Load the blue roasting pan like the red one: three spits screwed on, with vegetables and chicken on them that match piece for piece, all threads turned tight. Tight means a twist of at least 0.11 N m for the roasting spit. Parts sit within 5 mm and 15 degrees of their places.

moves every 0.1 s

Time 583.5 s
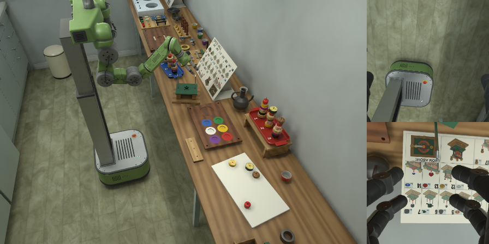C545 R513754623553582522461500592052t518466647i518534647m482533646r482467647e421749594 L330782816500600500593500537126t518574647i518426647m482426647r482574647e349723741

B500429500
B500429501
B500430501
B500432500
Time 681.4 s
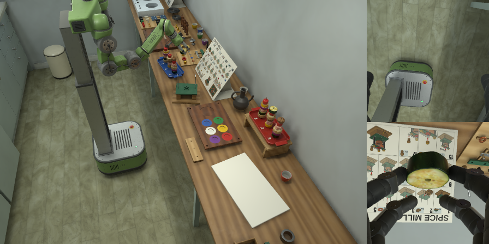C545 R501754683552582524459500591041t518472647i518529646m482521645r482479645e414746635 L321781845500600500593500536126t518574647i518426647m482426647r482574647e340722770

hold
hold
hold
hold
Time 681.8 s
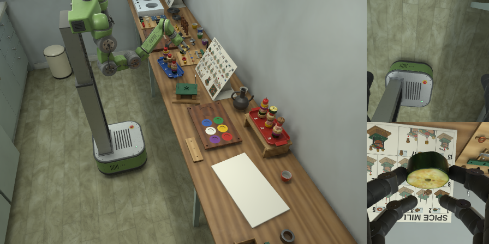C545 R501754683552582523459500591041t518472647i518529646m482521645r482479645e414746635 L321782845500600500593500536126t518574647i518426647m482426647r482574647e340722770

R493503507
R485507518
R476512531
R470515540
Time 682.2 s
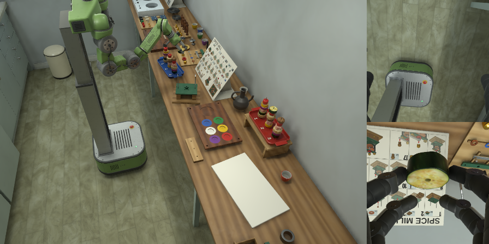C545 R497756689552582523459500591041t518472647i518529646m482521645r482479645e411747637 L321782845500600500593500536126t518574647i518426647m482426647r482574647e340722770

R467518545
R466518545
R467517543
R469516540
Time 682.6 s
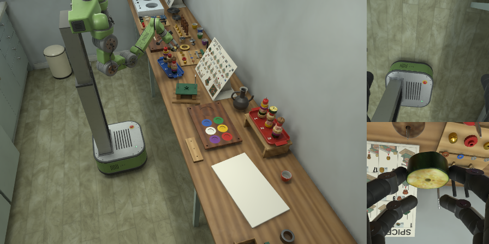C545 R481765711552582523459501591041t518472647i518529646m482521645r482479645e405749644 L321782845500600500593500536126t518574647i518426647m482426647r482574647e340722770

R476512531
R484507521
R491503510501500500500
hold
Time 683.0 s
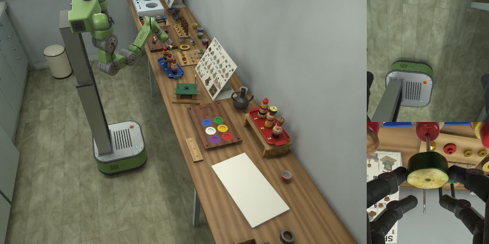C545 R474769722552582523459501591041t518472647i518529646m482521645r482479645e403750648 L321782845500600500593500536126t518574647i518426647m482426647r482574647e340722770

hold
hold
hold
R500504499
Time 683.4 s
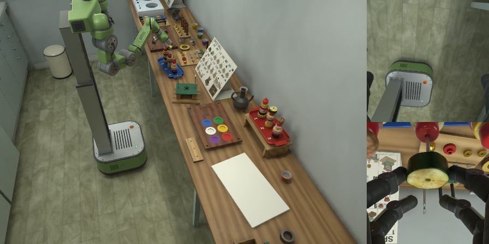C545 R474769722552582524459500591041t518472647i518529646m482521645r482479645e403750648 L321782845500600500593500536126t518574647i518426647m482426647r482574647e340722770

R500509499
R500511499
R500511499
R500513498
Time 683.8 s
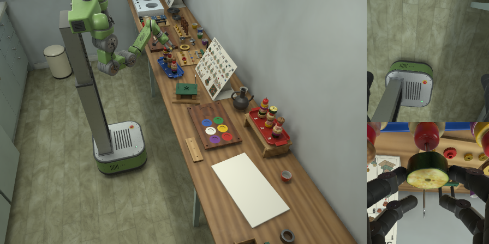C545 R474773722552582523459500591041t518472647i518529646m482521645r482479645e403752647 L321782845500600500593500536126t518574647i518426647m482426647r482574647e340722770

R499515498
R499515499
R499513499t500504499i500494499
R499507499t500501500i500498500
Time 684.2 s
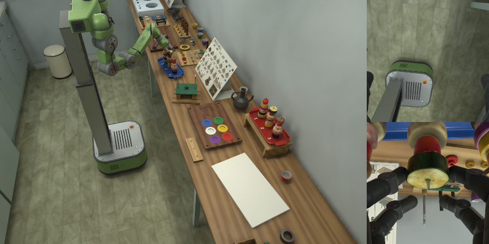C545 R474779722552582523459500591041t518472647i518529646m482521645r482479645e402754646 L321782845500600500593500536126t518574647i518426647m482426647r482574647e340722770

R499502498t500499500i500501500m500501500r500499500
Rt500499500i500501500m500502500r500498500
Rt500498500i500502500m500503500r500497500
Rt500498500i500502500m500503500r500497500
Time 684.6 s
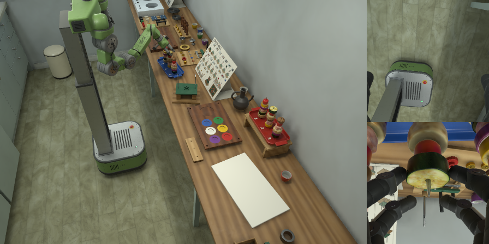C545 R474781722552582523459500591045t518470647i518531647m482523645r482478645e402754646 L321782845500600500593500536126t518574647i518426647m482426647r482574647e340722770

Rt500495500i500505500m500508501r500492501
Ri500505500m500510501r500490501
Ri500503500m500509501r500491501
hold
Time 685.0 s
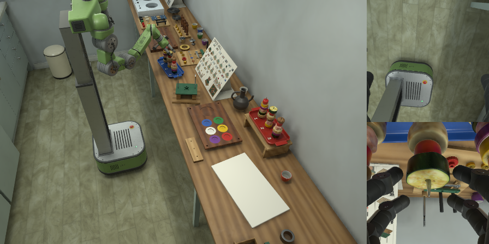C545 R474781722552582523459500591054t518466647i518535647m482532646r482468646e402754646 L321782845500600500593500536126t518574647i518426647m482426647r482574647e340722770

Rr500497500
hold
hold
R491496495r500499500
R482491491t500497500i500502500m500503501r500497500
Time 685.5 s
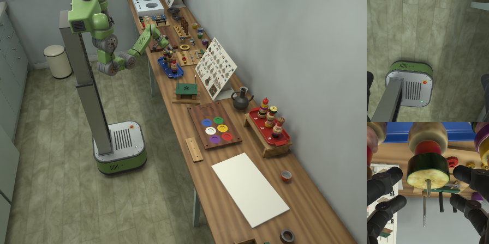C545 R473780721552582524459500591054t518465647i518535647m482534646r482465646e401755645 L321782845500600500593500536126t518574647i518426647m482426647r482574647e340722770

R471485486t500492500i500507500m500509501r500492500
R465479482i500507500r500492500
R466471483m500506500
R472466486
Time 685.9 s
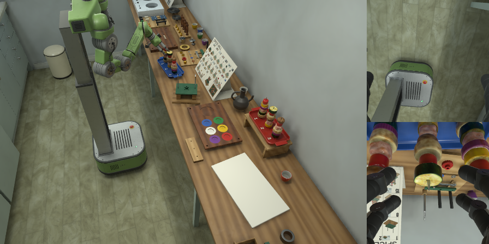C545 R461773716553582524459500591067t518458647i518541647m482541647r482459647e394754639 L321782845500600500593500536126t518574647i518426647m482426647r482574647e340722770

R481472490
R488481493i500501500
R494490496
R498496498
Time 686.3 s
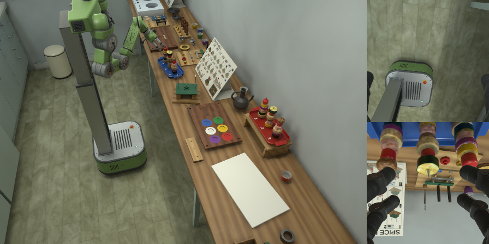C545 R454763713553582524459500591069t518458647i518542647m482543647r482457646e392751638 L321782845500600500593500536126t518574647i518426647m482426647r482574647e340722770

hold
R500499499
hold
hold
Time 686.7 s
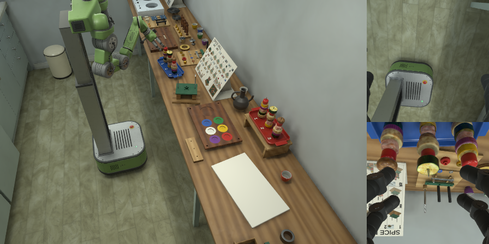C545 R454762713552582524459500591069t518458647i518543647m482543647r482457646e392751638 L321782845500600500593500536126t518574647i518426647m482426647r482574647e340722770

hold
hold
hold
hold
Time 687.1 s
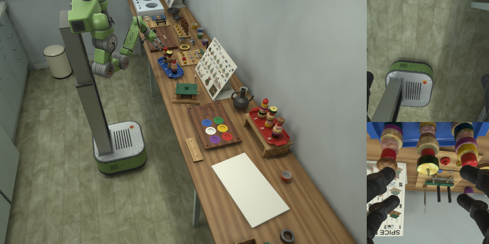C545 R454762713552582523459500591069t518458647i518543647m482543647r482457646e392751638 L321782845500600500593500536126t518574647i518426647m482426647r482574647e340722770

done
